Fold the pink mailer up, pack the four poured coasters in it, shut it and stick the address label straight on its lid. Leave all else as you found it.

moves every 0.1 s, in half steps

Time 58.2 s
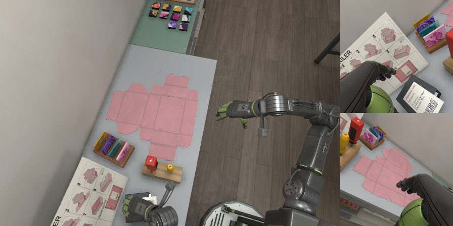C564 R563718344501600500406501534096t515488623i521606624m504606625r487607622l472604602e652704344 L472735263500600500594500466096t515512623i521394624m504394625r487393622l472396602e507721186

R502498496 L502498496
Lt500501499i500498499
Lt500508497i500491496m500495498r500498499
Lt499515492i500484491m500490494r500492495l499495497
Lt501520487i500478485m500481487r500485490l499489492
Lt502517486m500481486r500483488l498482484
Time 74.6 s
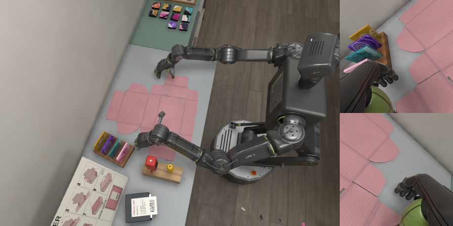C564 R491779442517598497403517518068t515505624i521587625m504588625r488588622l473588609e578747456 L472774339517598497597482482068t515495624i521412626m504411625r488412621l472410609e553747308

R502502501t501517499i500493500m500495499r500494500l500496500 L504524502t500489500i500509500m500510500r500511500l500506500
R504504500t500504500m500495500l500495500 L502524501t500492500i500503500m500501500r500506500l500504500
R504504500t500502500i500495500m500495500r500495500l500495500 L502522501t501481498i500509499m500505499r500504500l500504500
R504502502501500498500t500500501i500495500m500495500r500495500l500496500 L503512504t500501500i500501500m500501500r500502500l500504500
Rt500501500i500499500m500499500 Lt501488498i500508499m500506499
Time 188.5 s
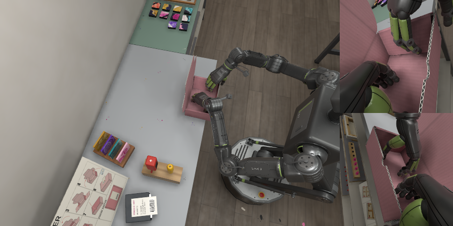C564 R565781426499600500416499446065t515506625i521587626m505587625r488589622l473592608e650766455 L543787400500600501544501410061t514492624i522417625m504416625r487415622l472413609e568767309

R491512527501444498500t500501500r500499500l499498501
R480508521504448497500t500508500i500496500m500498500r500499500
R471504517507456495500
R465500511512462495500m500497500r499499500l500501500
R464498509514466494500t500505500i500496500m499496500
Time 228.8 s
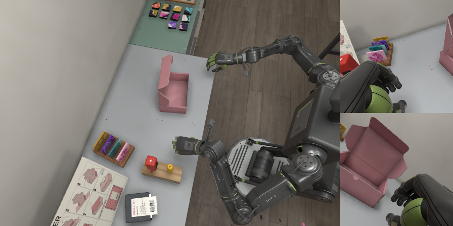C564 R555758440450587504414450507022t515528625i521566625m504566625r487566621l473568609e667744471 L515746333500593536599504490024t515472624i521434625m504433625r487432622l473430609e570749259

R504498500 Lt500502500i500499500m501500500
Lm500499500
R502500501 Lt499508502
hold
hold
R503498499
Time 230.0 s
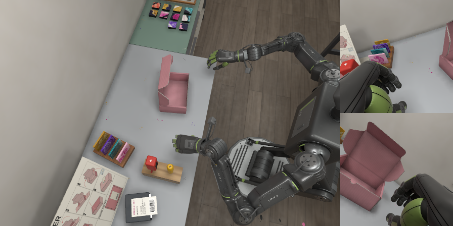C564 R555752440450587504414450507022t515528625i521566625m504566625r487566621l473568609e668738471 L515739333500593537599504491026t515474624i521433625m504433625r487432622l473430609e569742259

R503446499e497452501 L503446499e496454503
R503454499e498458499 L503454499e499460502
R503456499e498458499 L503454499e499458502
R503456499e498458499 L502454501e499458502
R503460499e500460500 L502460501e500460500
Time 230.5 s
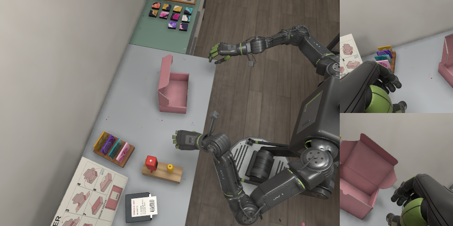C564 R555739440450587504414450507022t515528625i521566625m504566625r487566621l473568609e667725471 L515726333500593537599504491026t515474624i521433625m504432625r487432622l473430609e569730260

R502472501e501466498 L503472499e505466496
hold
L503496499
hold
hold
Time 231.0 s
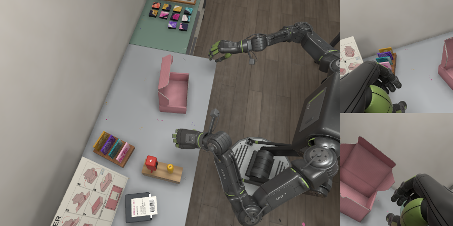C564 R555736440450587504414450507022t515528625i521566625m504566625r487566621l473568609e668721471 L515723333500593536599504490026t515474624i521433625m504432625r487432622l473430609e570726259

hold
B501501499
B508504494
B519509486
R496500500 B531515476
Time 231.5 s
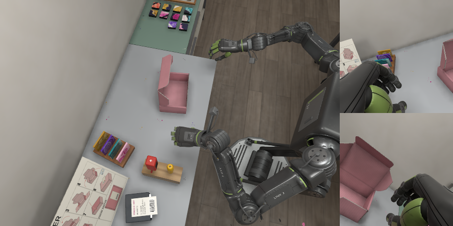C564 R555735442450586505414449509022t515528625i521566625m504566625r487566621l473568609e666721471 L512722336500593537599505489026t515474624i521433625m504432625r487432622l473430609e564726261

B540520469
B546523465
B548523464
B546522465
B539519469
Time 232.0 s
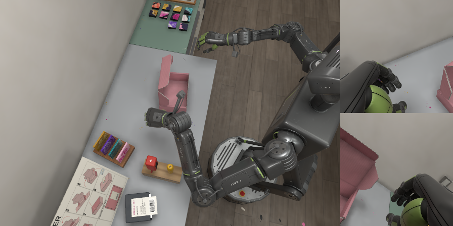C564 R539736457452587512416450520022t515528625i521566625m504566625r487566621l473568609e656721472 L483724357506593536597504476026t515474624i521433625m504432625r487432622l473430609e527726276

B529514476
B518509485
hold
hold
hold
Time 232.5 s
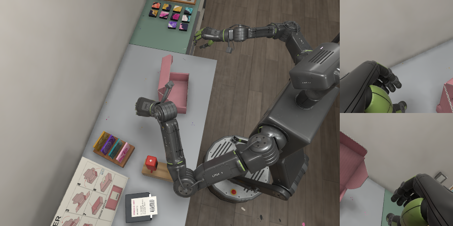C564 R536736463452587514417450524022t515528625i521566625m504566625r487566621l473568609e653721472 L475723366507593536596504471026t515474624i521433625m504432625r487432622l473430609e515726283

hold
hold
hold
hold
hold
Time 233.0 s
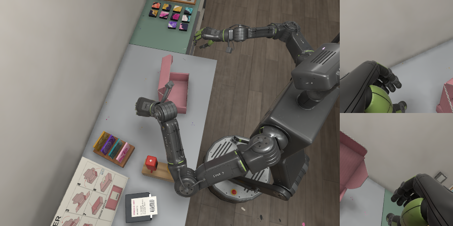C564 R536736463452587514417450524022t515528625i521566625m504566625r487566621l473568609e652721472 L475723366507593536596504471026t515474624i521433625m504432625r487432622l473430609e515726283

hold
hold
L464498468487502504500
L426498438473504509500
L409496427468504510500
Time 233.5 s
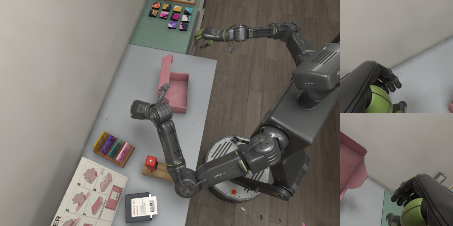C564 R537736463452587514417450524022t515528625i521566625m504566625r487566621l473568609e653721472 L470723361505596529595504470026t515474624i521433625m504432625r487432622l473430609e514723282

L408500430465506511500
L406506443462506512500
L400512458460506513500
L397524477456508516500
L398538493453508517500
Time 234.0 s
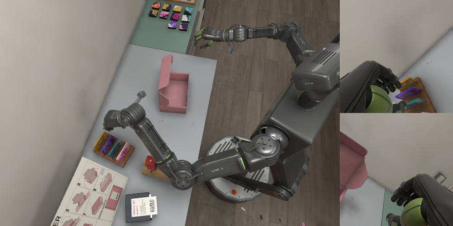C564 R536736463452587514417450524022t515528625i521566625m504566625r487566621l473568609e653721472 L440727344495599491593501463026t515474624i521433625m504432625r487432622l473430609e510716291

L403554509455508518500
L411566520460508518500
L426580518467508517500
L436592510474506516500
L446600491479506514500
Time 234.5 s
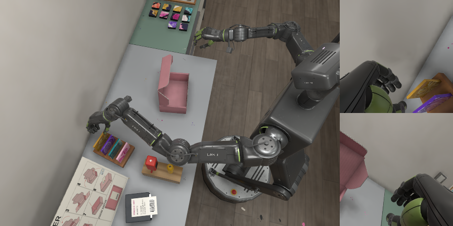C564 R536736463452587514417450524022t515528625i521566625m504566625r487566621l473568609e653721472 L416746345482589458590498457026t515474624i521433625m504432625r487432622l473430609e508715312

L458594476485506512500
L478560482
L496520495
L504500502
L504496500499500502500
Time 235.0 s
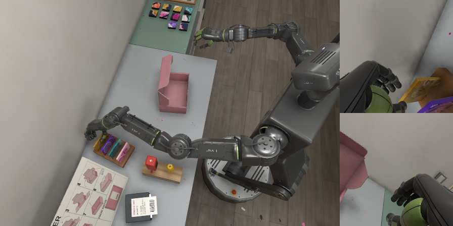C564 R536736463452587514417450524022t515528625i521566625m504566625r487566621l473568609e653721472 L409760342477585453589500455026t515474624i521433625m504432625r487432622l473430609e509718317

hold
L504502502
L505520503
L507538504
L507542504
